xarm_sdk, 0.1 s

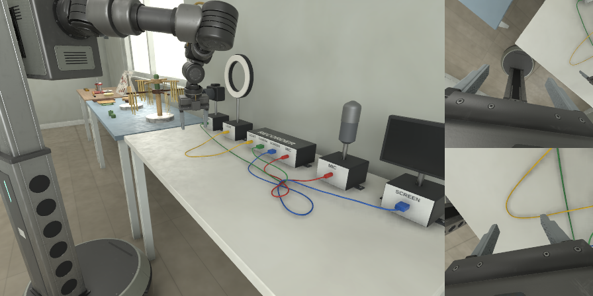R 347 -397 131, 10 11 -99, 77 -64 1, 80. L 380 72 483, 0 0 -100, 0 -100 0, 110. Base. Camera -428 -1022 392, 79 50 -34, 53 -85 -1
right.set_servo_cartesian([347.4, -396.7, 130.8, 179.7, -8.6, 50.6])
right.set_gripper_position(620)
left.set_servo_cartesian([379.6, 72.4, 482.6, -180.0, 0.0, 0.0])
left.set_gripper_position(850)
base.move(0.0, 0.0, 0.0)

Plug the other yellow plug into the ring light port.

right.set_servo_cartesian([334.6, -397.3, 132.4, 180.1, -7.9, 55.1])
left.set_servo_cartesian([380.3, 72.8, 482.4, -180.0, 0.0, 0.0])
base.move(0.2, 0.0, 0.0)
